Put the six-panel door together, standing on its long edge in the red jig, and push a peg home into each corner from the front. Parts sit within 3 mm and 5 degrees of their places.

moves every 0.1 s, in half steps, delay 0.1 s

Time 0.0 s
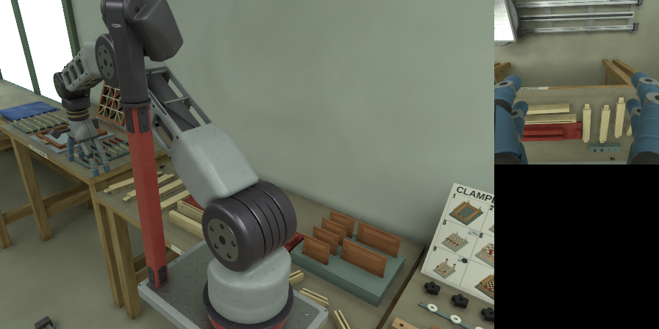C527 R376632510500600500423500564126t518426647i518574647m482574647r482426647e438539446

hold
R520510505500508500500t500504500i500496500m500496500r500504500
R549528513500520500500t500507500i500493500m500493500r500507500
R577542519500530500500t500510500i500490500m500490500r500510500
R589552522500538500500t500510500i500490500m500490500r500510500
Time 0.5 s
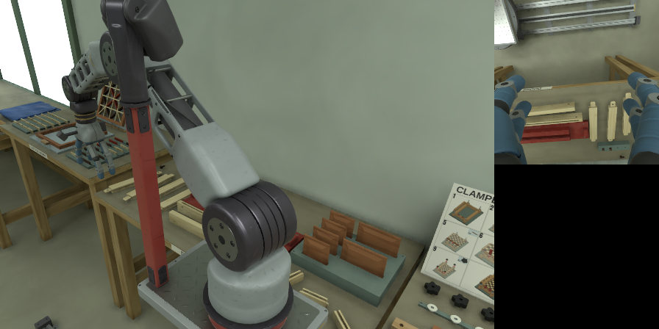C527 R385637513500600500432500574117t518434647i518566647m482566647r482434647e442536448

R595554524500540500500t500508500i500490500m500490500r500510500
R596556527500540500500t500506500i500490500m500490500r500510500
R598554527500542500500t500505500i500489500m500489500r500511500
R599554525500542500500t500506500i500489500m500489500r500511500
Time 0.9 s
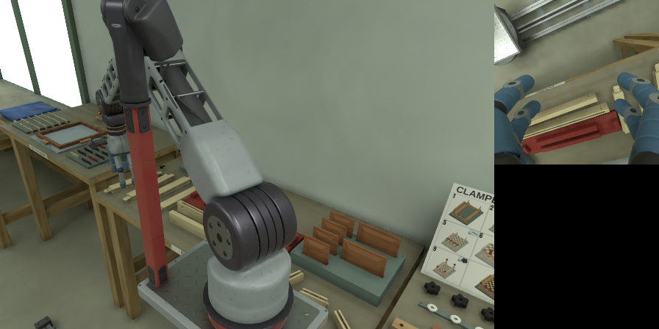C527 R405649518500600500457500590094t518443647i518554647m482554647r482447647e451534453

R597554525500542500500t500507500i500489500m500489500r500511500
R597556525500542498500t500508500i500489500m500489500r500511500
R596556527500542498500t500508500i500489500m500489500r500511500
R596554527500542500500t500508500i500489500m500489500r500511500
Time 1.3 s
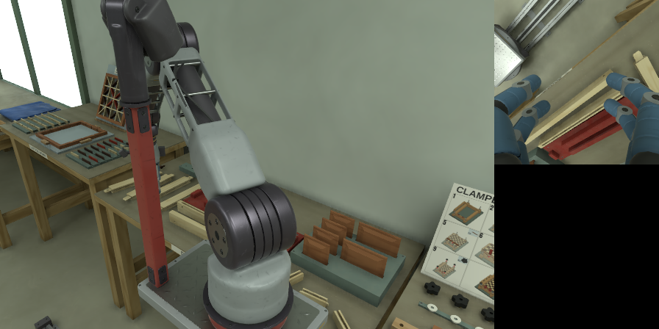C527 R423659523500600500483500599075t518451647i518542647m482542647r482458647e457535458

R596554527500544500500t500508500i500490500m500490500r500510500
R597556525500544500500t500508500i500495500m500495500r500505500
R597556525502544500500t500509500i500496500m500496500r500504500
R597554525502544498500
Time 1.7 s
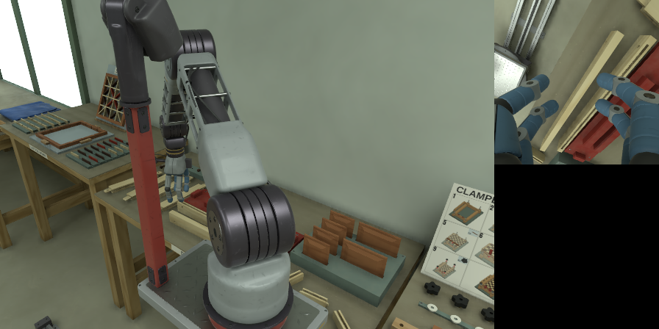C527 R444671528499600500515500599055t518461647i518532647m482532647r482468647e466540465

R597554525500544498500t500507498i500487497m500487497r500513497
R596554527500542500500t500502500i500499500m500499500r500501500
R596556527500542500500t500503500i500502500m500502500r500498500
R594556526500542500500
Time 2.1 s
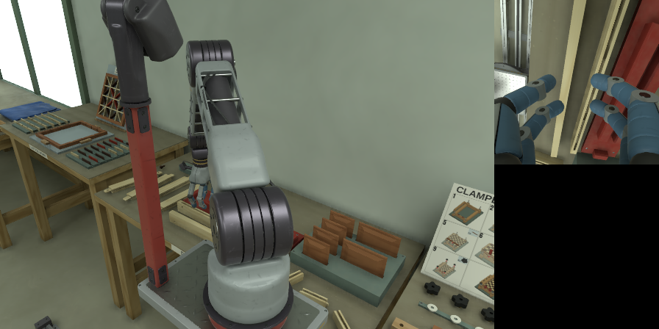C527 R467684534500600500549500587043t518468647i518528646m482528646r482473646e480548475

R571558519500534500500
R540558509502518498500
R512544503502506498500
R502520500
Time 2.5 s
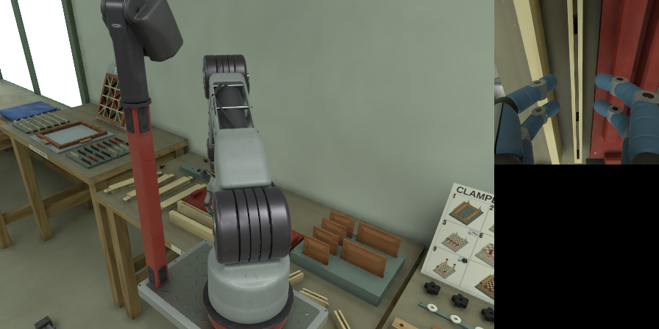C527 R477695536500600500563500578044t518470647i518530647m482530647r482470647e485557480

hold
hold
R500502500
R502516498t500504500i500496500m500496500r500504500
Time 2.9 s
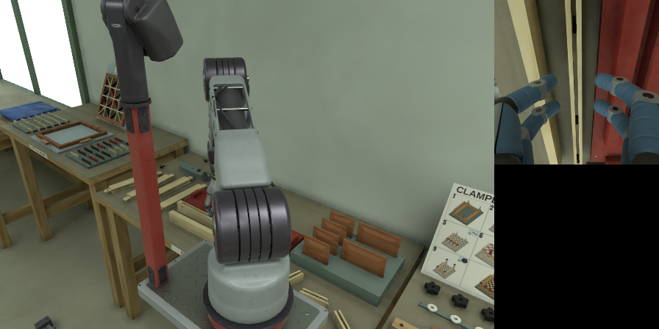C527 R477696536500600501563500578044t518470647i518530647m482530647r482470647e485557480

R502532496t500505500i500495500m500495500r500505500
R502542496t500505500i500495500m500495500r500505500
R500542498t500505500i500495500m500495500r500505500
R500534498t500505500i500495500m500495500r500505500
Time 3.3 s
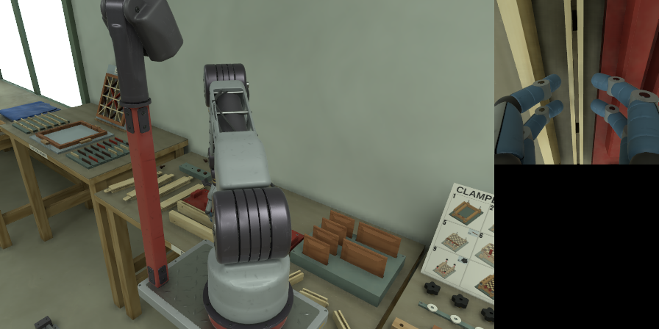C527 R478702536500600500563500578034t518475647i518525647m482525647r482475647e485561481

R500522498t500505500i500495500m500495500r500505500
R500510500t500505500i500495500m500495500r500505500
Rt500505500i500495500m500495500r500505500
Rt500505500i500495500m500495500r500505500
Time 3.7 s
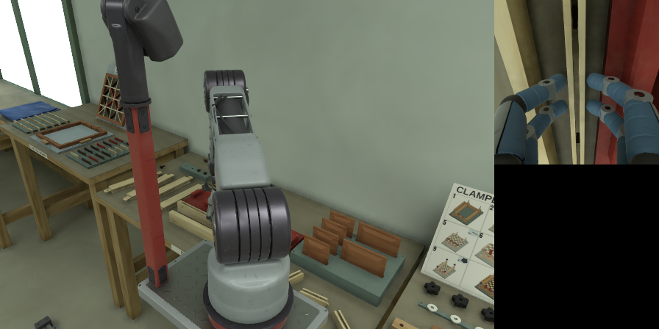C527 R478706536500600500563500578022t518482647i518519647m482519647r482481647e485566483

Rt500505500i500495500m500495500r500505500
Rt500499500i500498500m500495500r500505500
Rt500510496i500486495m500486495r500514495
Rt500520490i500473486m500473486r500527486
Rt500528485i500463478m500464477r500537477
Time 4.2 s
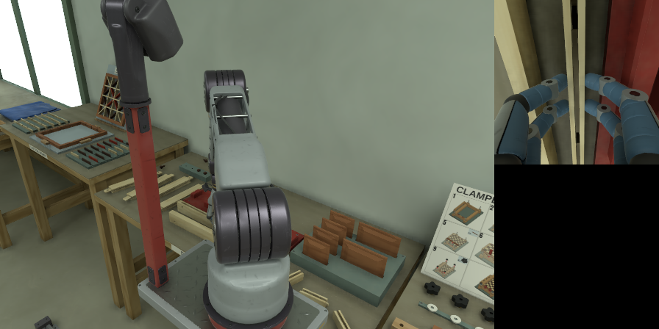C527 R478706536500600500563500578014t518485646i518515646m482515647r482485647e485566483

R500496500t500526486
R500470500i500465479m500465479r500535479
R502444504
R513430517
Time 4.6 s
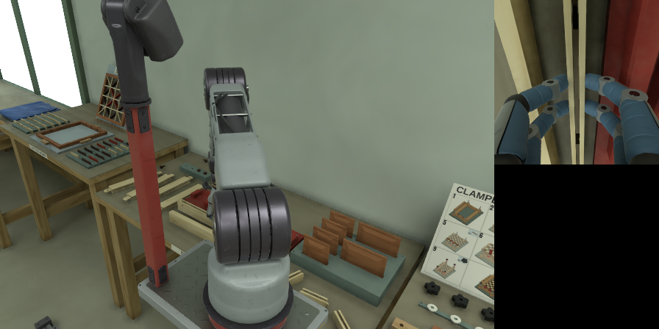C527 R478701536500600501563499578013t518486646i518515646m482515646r482485646e485561481

R526434530
R543452551500502500500
R554476564
R561490570
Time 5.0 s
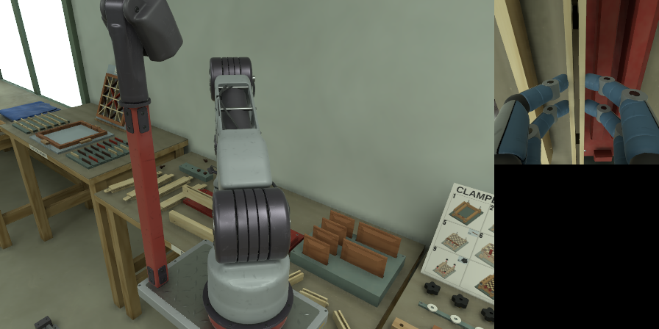C527 R486691546500600501563500577013t518486646i518515646m482515646r482485646e491559481

R556492564500502500500
R537506547
R518520523500500500500
R506518506
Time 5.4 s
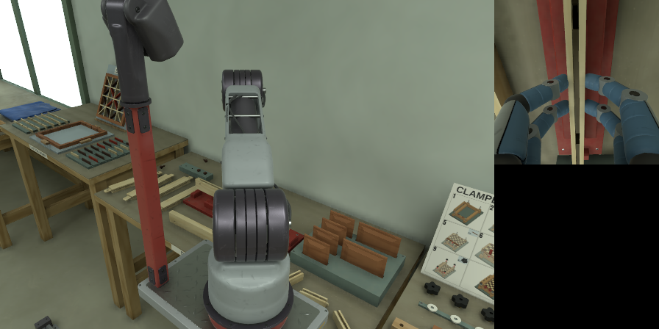C527 R494692555500600500564500577013t518486646i518515646m482515646r482485646e496565484

R504506502
hold
hold
R500504500
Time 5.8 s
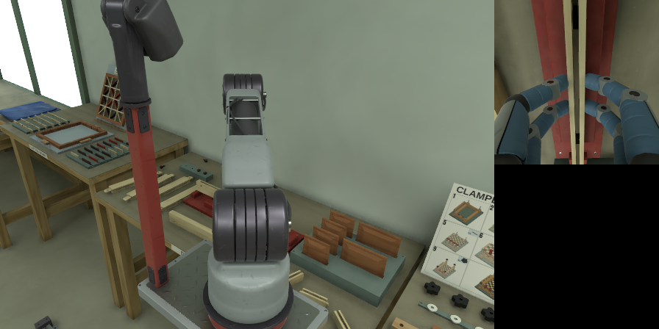C527 R495693556500600500564500577013t518486646i518515646m482515646r482485646e497568484

R500512500
R500520500
R500522500
R500526500
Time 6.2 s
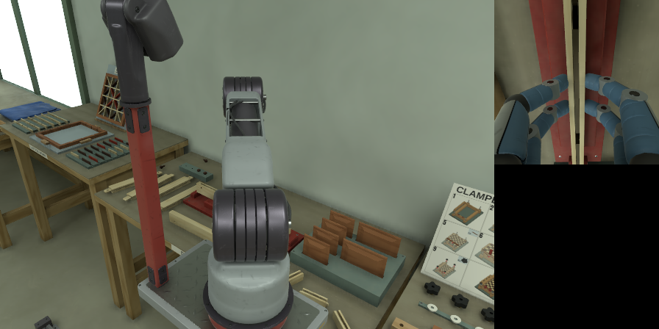C527 R495697556500600500564500577013t518486646i518515646m482515646r482485646e497571485

R500528500
R500526500
R500518500
R500512500
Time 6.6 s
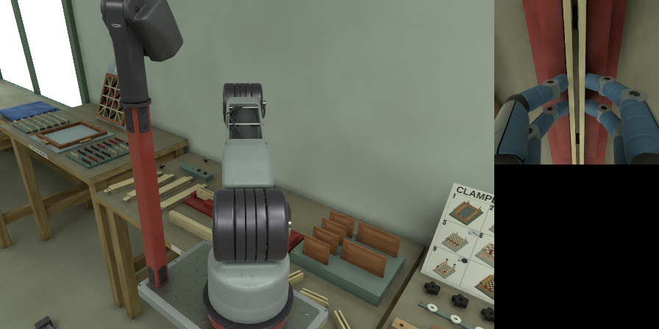C527 R495702555500600500564500577013t518486646i518515646m482515646r482485646e497575486

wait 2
Rt500519491i500473486m500473486r500528486
Rt500507497i500490496m500490496r500510496
Rt500499500i500500501m500500501r500500501
Ri500501500m500501500r500499500
hold
Rt500500499i500500499m500500499r500500499
Rt500498499i500502499m500502499r500498499
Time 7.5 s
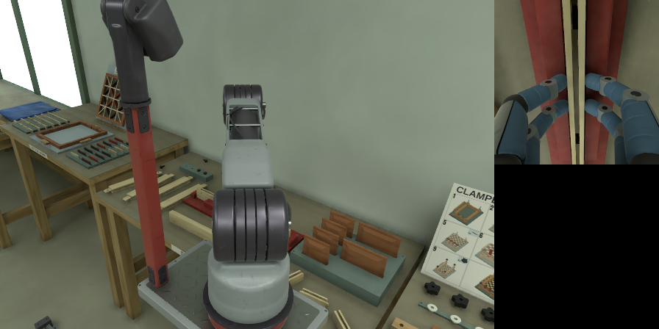C527 R495703556500600500564500577018t518483646i518517646m482517647r482483647e497576486

Rt500493500i500507500m500507500r500493500
Rt500489500i500511500m500512500r500489500
Rt500488501i500512501m500512501r500488501
Rr500492500
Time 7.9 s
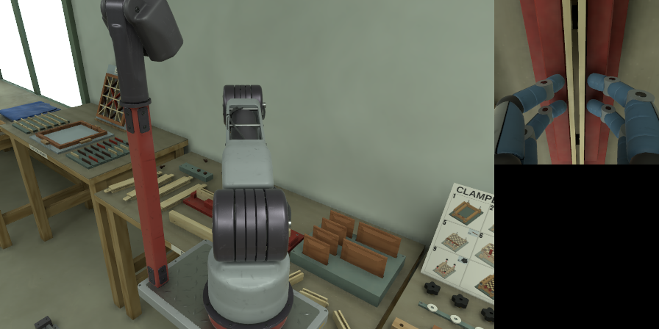C527 R495703556500600500564500577034t518474646i518525646m482525646r482475646e497576486

hold
R500496500t500499500
R502476500
R506452498500496500500
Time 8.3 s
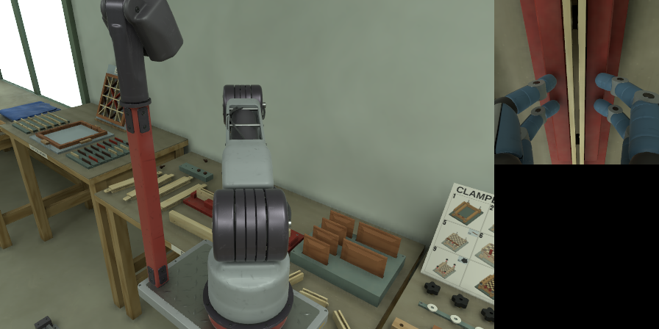C527 R495703556500600500564500577046t518469647i518531647m482530647r482469646e497576486

R527440492500478500500
R551442483500460498500
R570456479500448498500
R574472477500442498500
